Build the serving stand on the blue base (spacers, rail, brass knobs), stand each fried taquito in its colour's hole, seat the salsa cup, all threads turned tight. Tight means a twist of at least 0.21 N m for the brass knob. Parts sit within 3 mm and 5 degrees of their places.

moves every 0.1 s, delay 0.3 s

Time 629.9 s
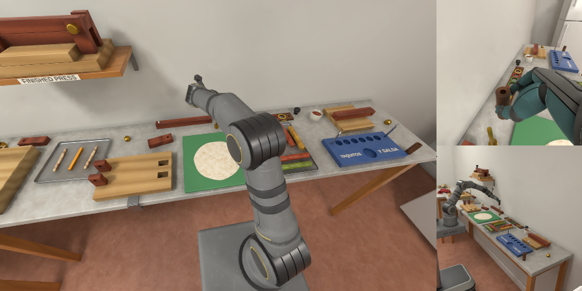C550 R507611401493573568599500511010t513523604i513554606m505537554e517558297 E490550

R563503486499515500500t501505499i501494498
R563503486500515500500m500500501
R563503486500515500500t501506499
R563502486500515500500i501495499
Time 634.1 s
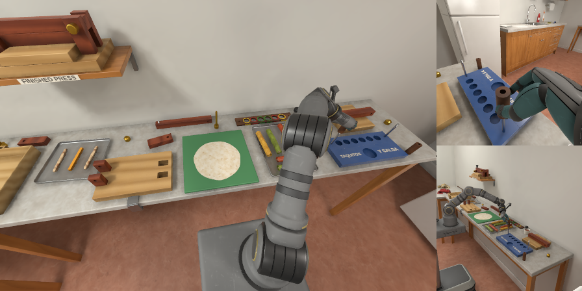C550 R629621375553573543564500423011t513523604i513555605m505537554e547567309 E490550

R500503500
R500508501
R499516501
R499521500
R499526500
R500528500
R500528500
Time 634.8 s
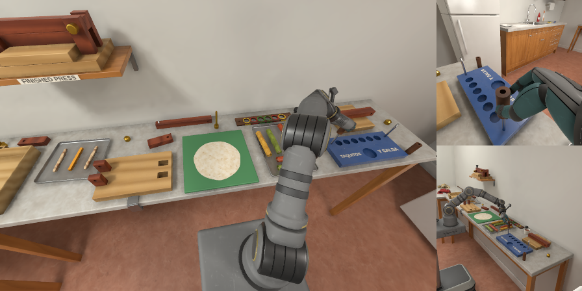C550 R629623375553573543564500423011t513523604i513555605m505537554e547568310 E490550

R500526500
R500521500
R500516500
R500511500
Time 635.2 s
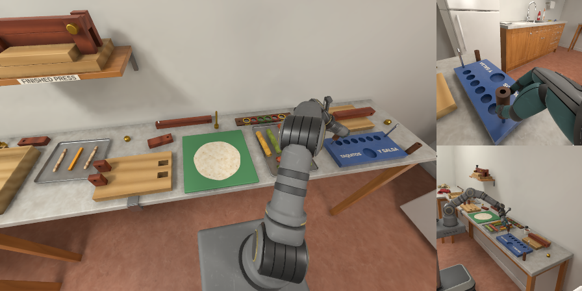C550 R629633375553573543564500423011t513523604i513555605m505537554e547571313 E490550

R500507500e503502501
Re503501500
Rt500504499i500495499
R500500500t500501500i500498500
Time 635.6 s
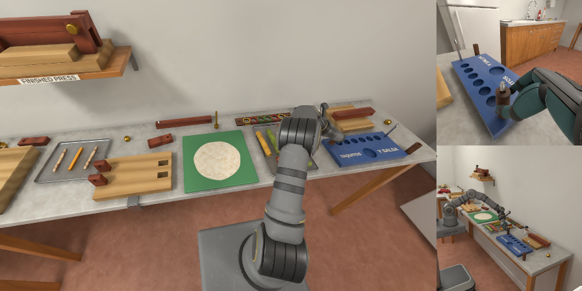C550 R629640375553573543564500423011t513523604i513555605m505537554e547574315 E490550

Rt500499500i500501500
Rt500499500i500501500
Rt500498500i500502500
Rt500498500i500503500
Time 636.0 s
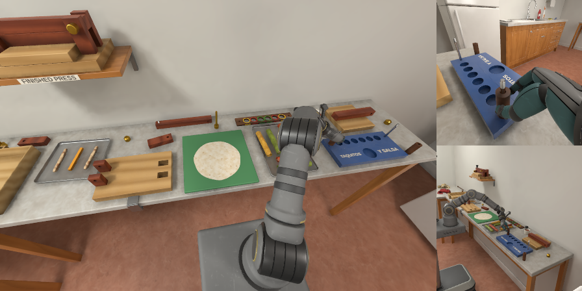C550 R629641375553573543564500423011t513523604i513555606m505537554e547574315 E490550

Rt500496500i500505500m500500501
Rt500497500m500499504
Rm500500505
Rm500500505
